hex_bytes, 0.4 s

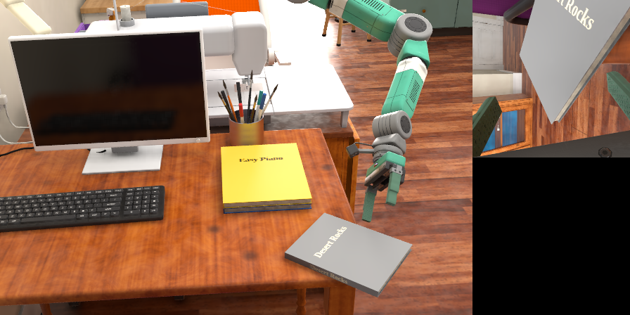R 295 752 1062, -28 50 -82, -26 78 57, 110. Base. Camera 1582, -2 50 87, 100 4 0

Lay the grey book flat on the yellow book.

78481B85B96297FADF000800800800
